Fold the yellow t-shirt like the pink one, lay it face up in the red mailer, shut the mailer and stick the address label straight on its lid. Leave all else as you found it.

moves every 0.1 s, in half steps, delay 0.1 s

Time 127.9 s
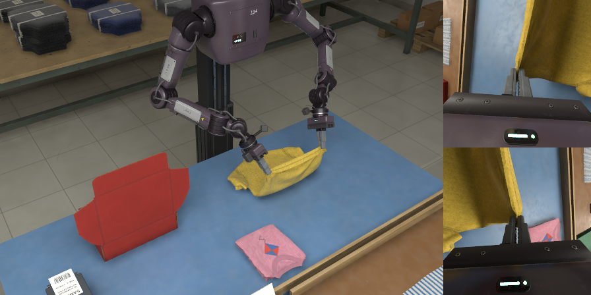C536 R546797610553580472540447425003e442745673 L604797648504580440447553566003e619725765

R513528480501500510500 L514528478509498497500
R510526480501502510500 L512528482509500497500
R511526483501502510500 L511526483509500497500
R511524483502502508500 L511524483509498497500
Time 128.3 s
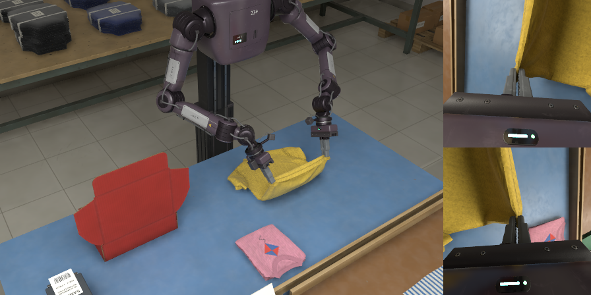C536 R549804605546584472542452423003e449746668 L608803643506584446447548570003e617729757

R509526482502500508500 L511526483509498497500
R510526480501500510500 L512526482509500497500
R512526482501502510500 L513526480509500497500
R512524482501502510500 L512526482509498497500
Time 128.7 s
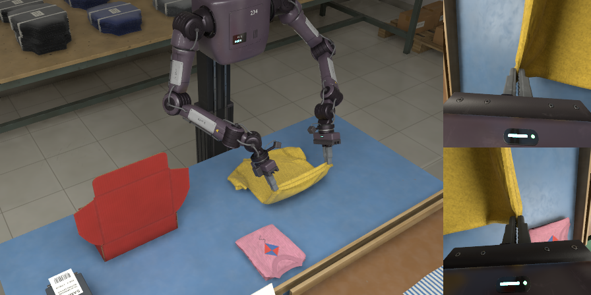C536 R552810600540588473545456423003e455746664 L611810638508588452448544573003e615731749

R511524483501502510500 L513524484509498497500
R511524483501502510500 L510524485511500498500
R508526484503500509500 L510524485510500499500
R508524484503500509500 L511524483510498499500
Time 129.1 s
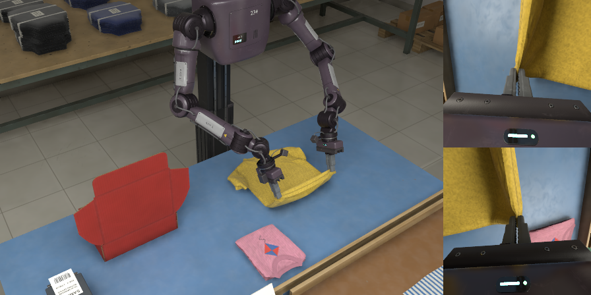C536 R554816596533591474548460422003e463746659 L613816634510591460448539576003e613733739

R510524485503500509500 L511524483511498498500
R510524485502500511500 L510524485509500497500
R511524483502502511500 L510524485508500498500
R510522485503502509500 L510524485510500499500
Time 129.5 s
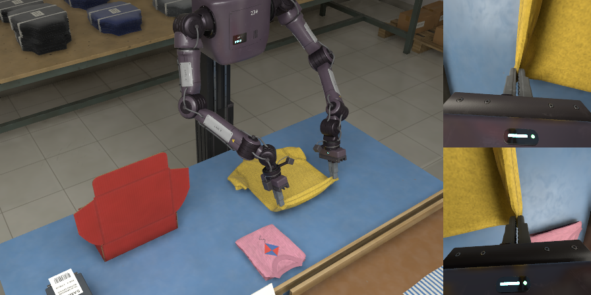C536 R557822592525594476550466420003e471744654 L616822630512594467448534578003e610733730

R509522487503500509500 L510522485510498499500
R508524484502500508500 L510522485510498499500
R508524484502500508500 L509524487511500498500
R509522487503502509500 L509522487511500498500
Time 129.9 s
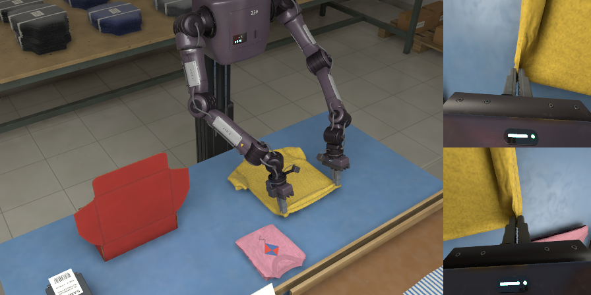C536 R559828588519596478552472419003e481741650 L619828626512596474447528580003e605732718

R508520488502502511500 L508520488508498498500
R504510493 L504510493506500499500
R500500500
hold
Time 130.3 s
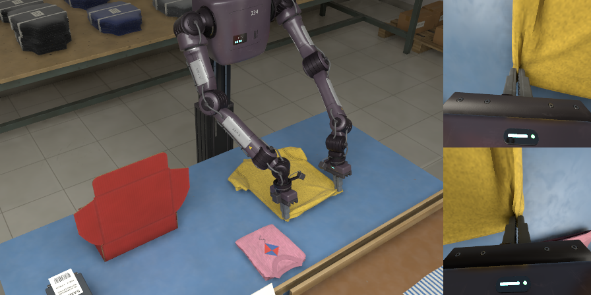C536 R561832585513597480553476419003e492735646 L621832624513597480447524582003e599728706

hold
hold
hold
R498496503 L497496505
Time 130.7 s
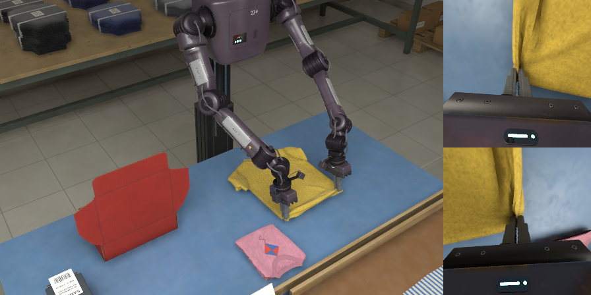C536 R561832586513597479553476419003e492736646 L620832624513597480447524582003e599728706

hold
L497496508
hold
hold
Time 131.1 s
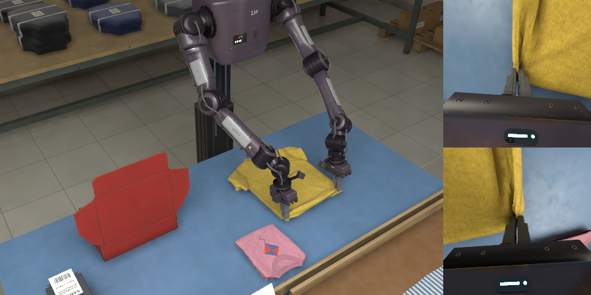C536 R561831586513597479553476419003e491736646 L620831624513597480447524582003e599728707

hold
R501496498500500500510 L501496498500500500510
R502496497500500500517 L502496497500500500516
R503496495 L502496497
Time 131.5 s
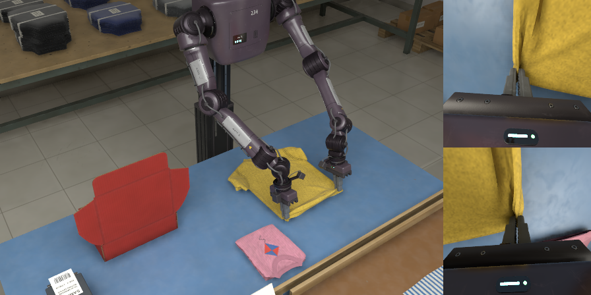C536 R561831585513597480553476419003e492735646 L621832624513597480447524582004e599728706

R501496496500500500527 L502496497498500499520
R501496498 L501494498
R500498500500500500523 L501496503500500500510
R500494500 L499496502
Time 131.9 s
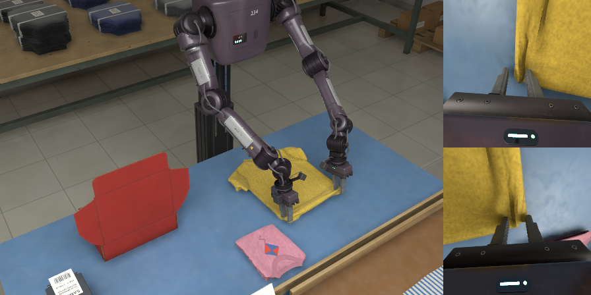C536 R562832584513597480553476419036e494734645 L621831622513597479448524582036e598727704

L499494502
R496490502 L499488504
R493482503 L500480507
R493470503 L501470510
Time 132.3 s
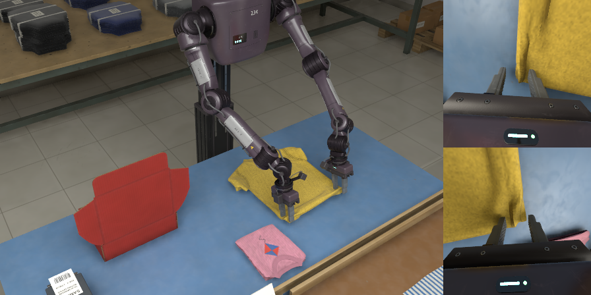C536 R562830583513597480553476419040e494734645 L622830622513597480447524582040e598726704

R491460503 L500460512
R488450504 L501450513
R484444502 L503442514
R486438503 L502438516
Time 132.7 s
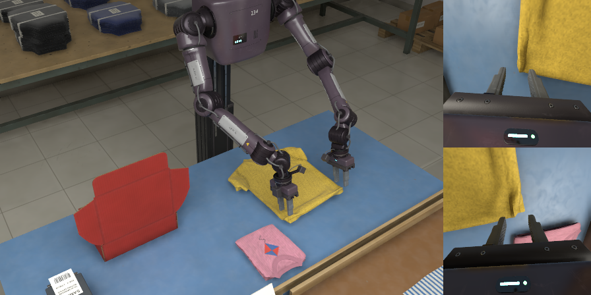C536 R560821584513597479553476419040e487737646 L622821624513597479448525581040e604728711

R486440503 L502440516
R489462502 L502462511
hold
hold
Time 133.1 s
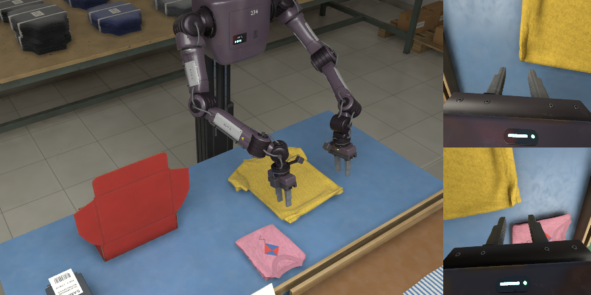C536 R558811584513597479553476419040e482739647 L623811627513597479448524582040e610727717

hold
hold
hold
R498496503 L498496503
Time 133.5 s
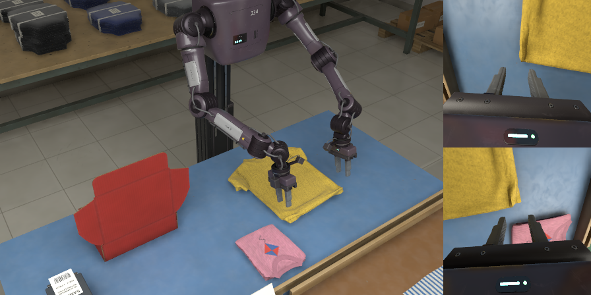C536 R558811584513597480553476419040e482739647 L623811626513597480448524582040e609727717

Re506506502 Le501500491
Re506514502 Le503506492
Re506518499 L499496502e502514494
R499496502e506522499 Le502520494
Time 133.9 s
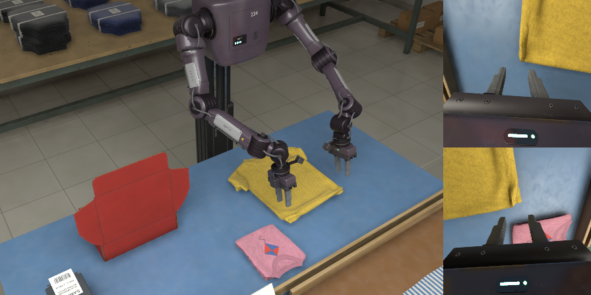C536 R558811584513597480553476419040e482741648 L623811626513597480448524582040e610728717

Re507530500 Le503524495
Re509534501 Le504528493
Re512536500 Le504530493
Re513538502 Le503532492
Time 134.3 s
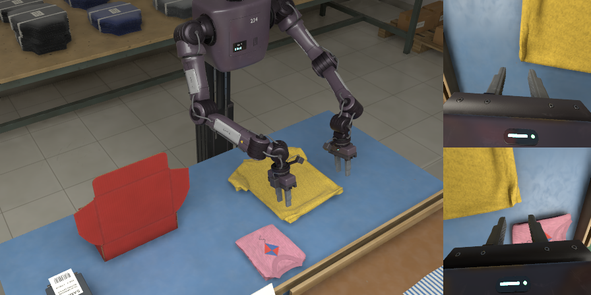C536 R558811584513597480553476419040e482748649 L623811626513597479447524582040e611734718

Re515538503 Le504532491
Re516538501 Le502530489
Re518538502 Le503530488
Re518536502 Le502528487
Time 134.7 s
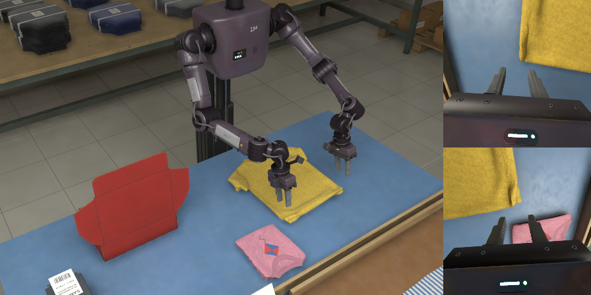C536 R558811584513597480553476419040e484757651 L623811626513597480447524582040e613742718

Re518530502 L497498501e502524487
Re516524501 Le500520488
Re514520500 Le500516488
R499500502e511514498 L499498502e499512490
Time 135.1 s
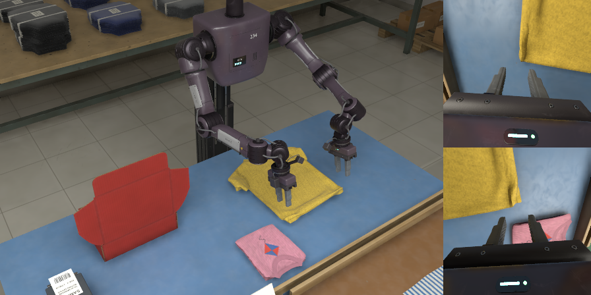C536 R558811584513597480553476419040e487765653 L623811626513597479447524582040e613748716

Re508508495 L499500502e499506490
hold
hold
hold
hold
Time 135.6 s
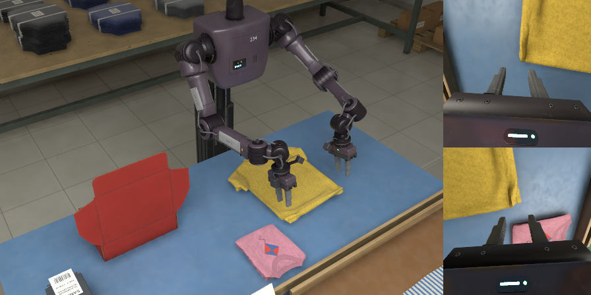C536 R558811584513597480553476419040e489768653 L623811626513597480447524582040e613750715

R495500530502512494500 L498498503499486502500
R492502557505524489500 L498498506497474505500
R492502567506528487500 L497498508498472506500
R495500563504528486500 L500498507498472506500
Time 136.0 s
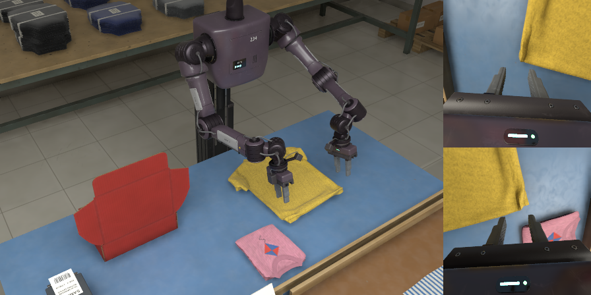C536 R557812592516597480541475412040e488771660 L623811627513597480437524574040e613751716

R497502563504528486500 L499498504497472505500
R499504564506528487500 L499500504497472505500
R501504565506526487500 L497500505497472508500
R501504565506526487500 L497498505497472508500
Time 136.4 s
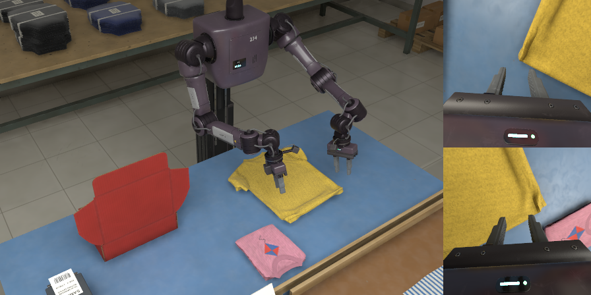C536 R557812606522595480519475405040e482776672 L623811628513597481422522558040e611752715

R502504563506528487500 L497498505497472505500
R504504564504528486500 L497498505497472505500
R505504565504528486500 L497498505498472506500
R506504564506528487500 L497498505498472506500
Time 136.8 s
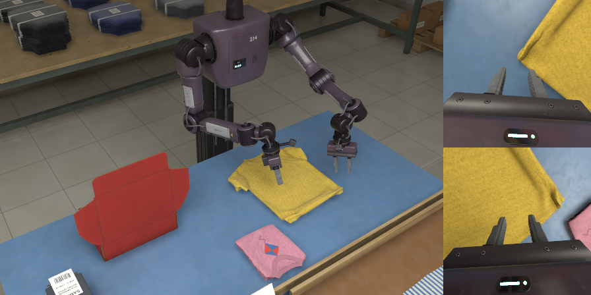C536 R558813620527594478496478402040e473779680 L623811628512598482410518539040e610753715

R509502563506526487500 L497500505497472505500
R512502563506526487500 L497500505497472505500
R511504564507528490500 L495500504497472505500
R511506564506526494500 L495502504497472508497
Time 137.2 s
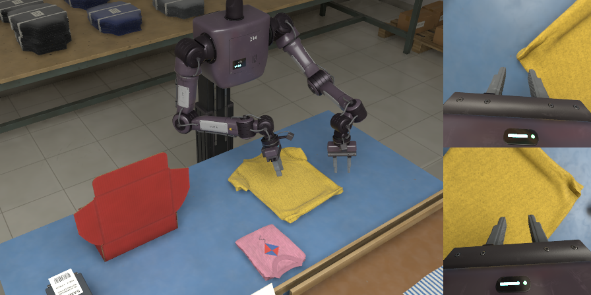C536 R560814634531592476473484405040e462778680 L623812629512598482403515518040e608755715

R512506565507526497500 L495504504497472508500
R516506567509526497503 L497506505496472507500
R519506567509526497500 L497508505496472507500
R519506570508526498500 L495510504496472507497
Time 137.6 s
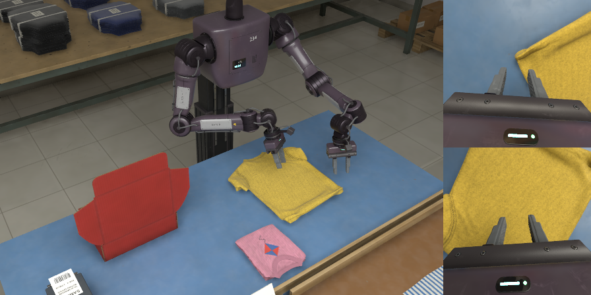C536 R564816649528593475453491412040e458777672 L622813630510598482401509496037e607756716

R520506568507526497500 L495512504496472507500
R522508569508526495504 L495512504496472507500
R524508570509526497500 L492514505497472505500
R527506572509526497500 L492516505497472505500
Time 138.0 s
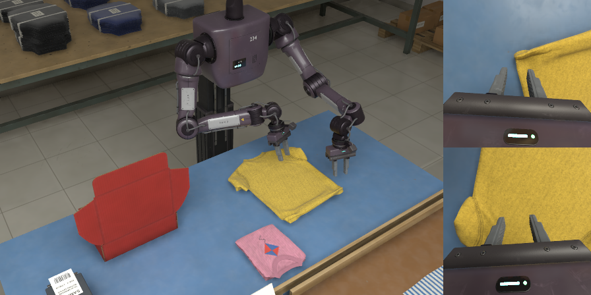C536 R569817664525594475436497423044e464776666 L621816630509598481404503474035e605759717

R530506572508526498500 L494518506496472507500
R530508572508526498500 L495520504496472507497
R532508571508526495500 L493518503496472507500
R531506566508524495500 L493516503496474507500
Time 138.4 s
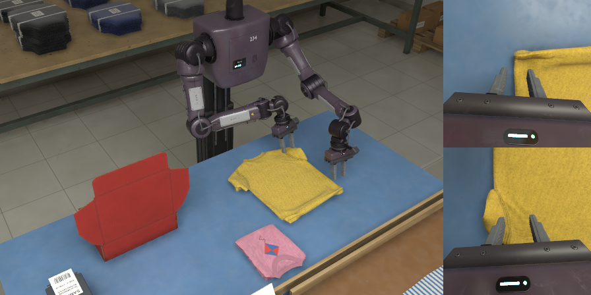C536 R576819679522595476422502438044e476776666 L620821631508598480411498454035e602762720

R516502541506514499500 L496510502498484503500
R503500514 L496502502
R497500501501500498500
hold
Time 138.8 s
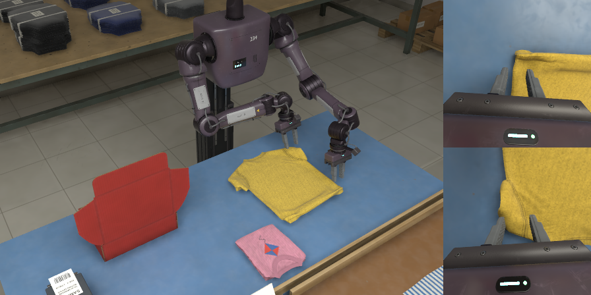C536 R579820687521595477416505445044e484775668 L620823631507598480417495445032e601764721

hold
hold
hold
Le509494497
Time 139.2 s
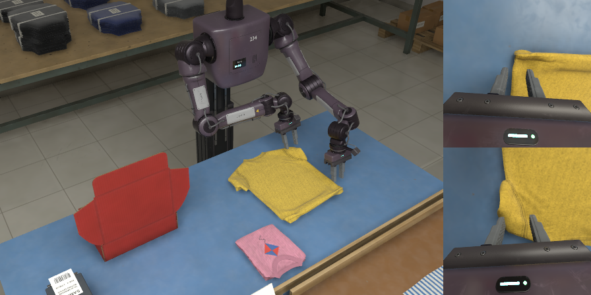C536 R579820687521595477416506445044e483775668 L620823631507598480417495445032e601764721

R497498501 Le525482495
Le537472495
L497498501e539468495
L497498501e537468495
